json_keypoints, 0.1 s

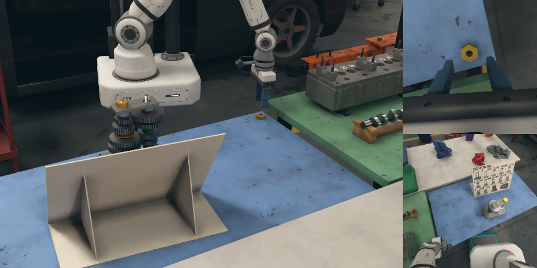R 199 422 69, 0 0 -100, -99 -10 0, 48. Base. Camera 1887 -135 902, -86 18 -48, 19 98 2
{"arm": {"points": [198.1, 421.7, 188.9, 232.1, 425.0, 69.0, 164.9, 418.2, 68.8]}, "base": [0.0, 0.0, 0.000]}

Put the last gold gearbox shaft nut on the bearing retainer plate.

{"arm": {"points": [196.6, 423.3, 182.5, 231.0, 427.6, 62.8, 163.9, 419.5, 62.3]}}
